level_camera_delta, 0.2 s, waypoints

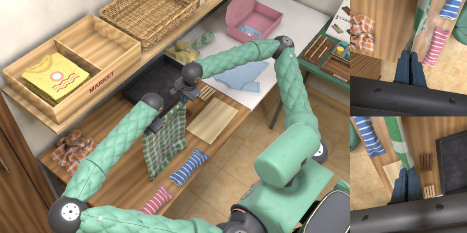R 86 1295 1077, -12 99 9, -76 -15 64, 3. L -73 1274 887, -11 99 9, 76 15 -63, 2. Base. Camera 2474, 3 80 61, 100 -4 0

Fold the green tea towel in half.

R484519514503500503499 L484519513503500503498 B500500500
